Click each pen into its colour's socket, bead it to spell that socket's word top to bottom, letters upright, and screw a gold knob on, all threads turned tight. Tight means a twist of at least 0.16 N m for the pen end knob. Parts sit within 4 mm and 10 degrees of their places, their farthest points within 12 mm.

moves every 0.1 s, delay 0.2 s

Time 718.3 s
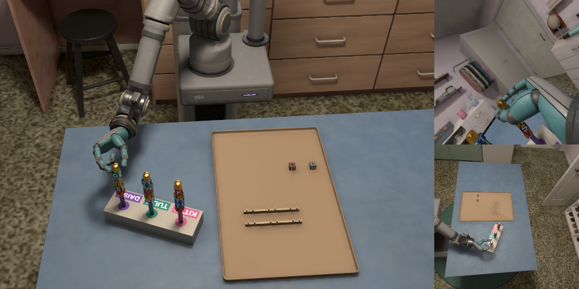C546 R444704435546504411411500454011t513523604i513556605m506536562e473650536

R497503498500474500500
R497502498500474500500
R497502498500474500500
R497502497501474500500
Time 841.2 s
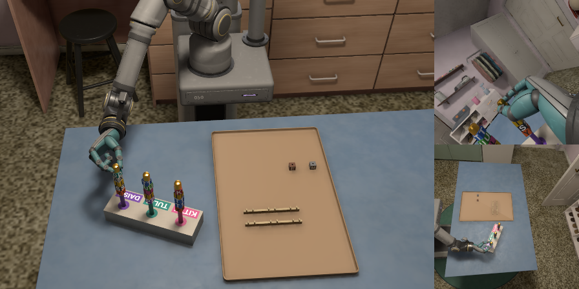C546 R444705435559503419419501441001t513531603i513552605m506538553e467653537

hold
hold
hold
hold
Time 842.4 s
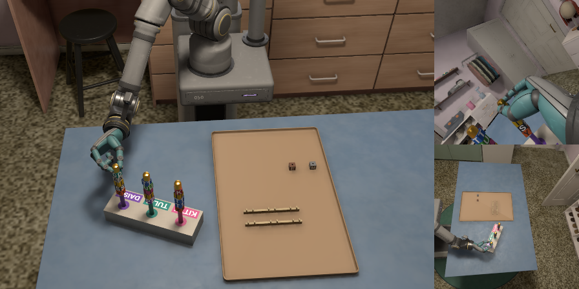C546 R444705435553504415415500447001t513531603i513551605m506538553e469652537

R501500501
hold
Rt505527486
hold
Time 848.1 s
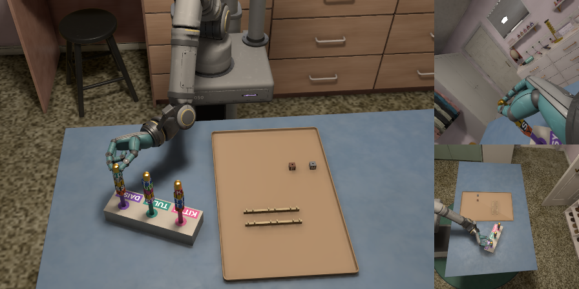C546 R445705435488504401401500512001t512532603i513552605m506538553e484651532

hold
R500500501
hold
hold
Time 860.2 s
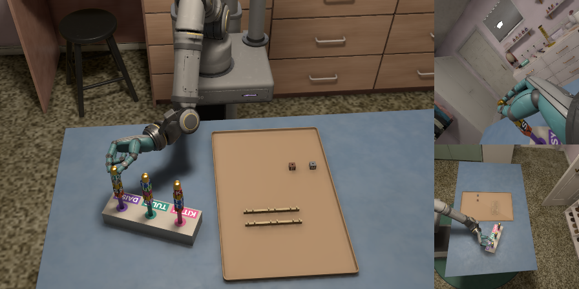C546 R444705434481504402402500519001t512531603i513552606m506538552e485652530

R498501501500494500500t500498500i500501500
R499502500500495500500t501499500i500501500
R499502500500496500500t501498500i500502500
R499502500500497500500t501494500i500503499m500499504
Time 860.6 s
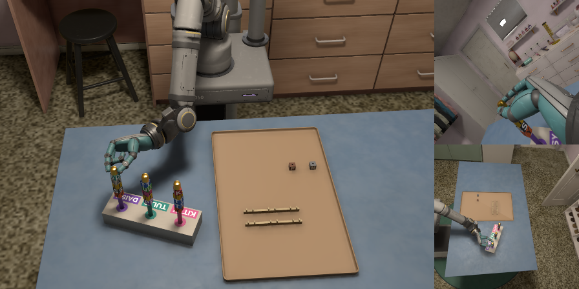C546 R444705434486503401401500514005t511529604i513554606m506538552e485652531

Rt501494501i500502499m500499503
R500501500m499499507
Ri500499500m499499506
Ri500499500
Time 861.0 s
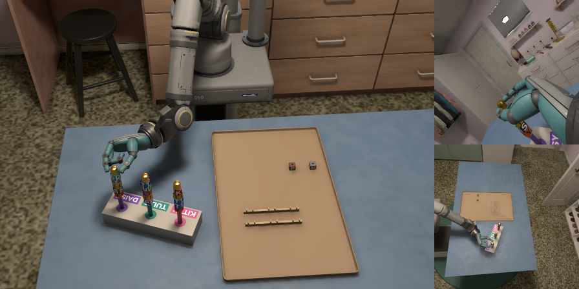C546 R444705434490503401401500510010t512524604i513557606m506537555e484651531

hold
Rm500500502
hold
R500502499
Rm500501501
hold
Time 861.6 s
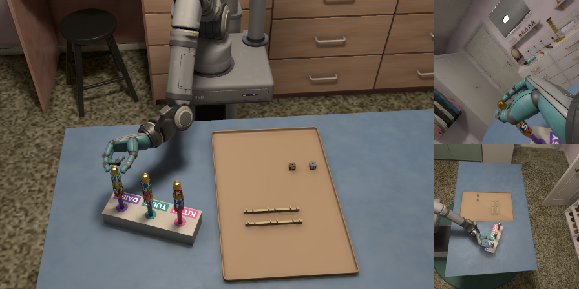C546 R444705434490503401401500510012t513522605i513557606m505536562e484651531

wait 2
R500493500t500495500i500505500
R499483501t500489500i500511500
R499470506t500485500i500515500
R498462514t500483500i500517500
R498463529t500482500i500517500
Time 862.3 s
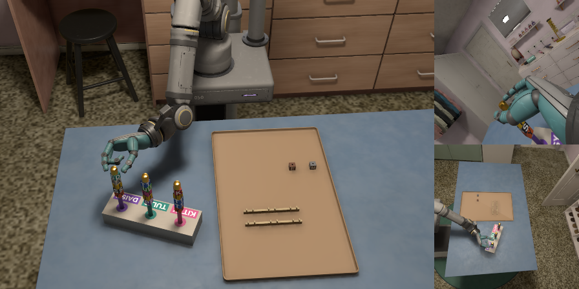C546 R444703434490503401401500510019t512518605i513561606m505537563e484651532

R497469544t500482498i500517498
R496476556
R495481561
R495484560
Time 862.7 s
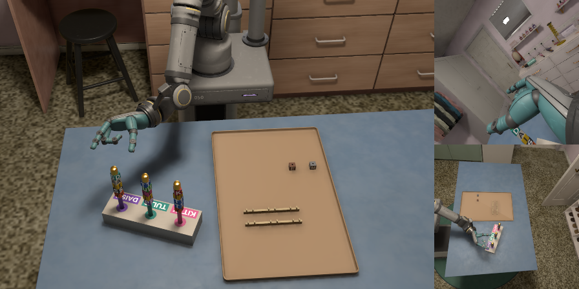C546 R443690443490503401400500510055t512494604i513586605m505537563e487641547

R496487555
R496490545
R497494533
R498497520
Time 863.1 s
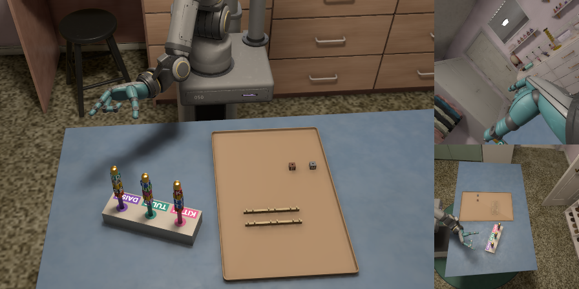C546 R442685460490503401400500510060t512490603i513589604m505537563e489636559

hold
hold
hold
hold
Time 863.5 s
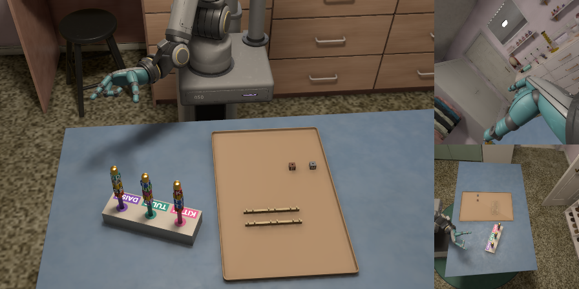C546 R441683469490503401400500510061t512490603i513589604m505537563e491634567

hold
hold
hold
hold
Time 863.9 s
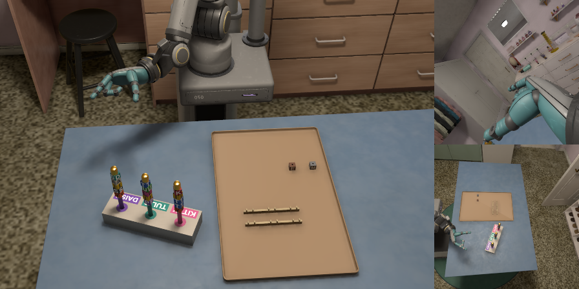C546 R441683469490503401401500510061t512490603i513589604m505537563e491634568

hold
hold
hold
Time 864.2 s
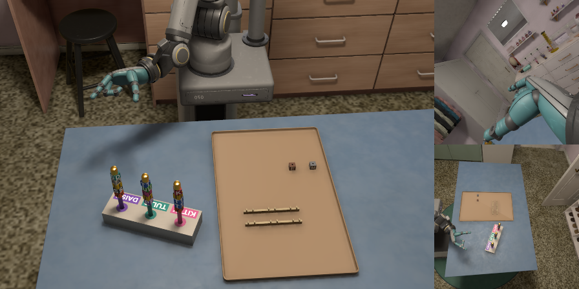C546 R441683469490503401401500510061t512490603i513589604m505537563e491634568

hold
hold
hold
hold
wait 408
done
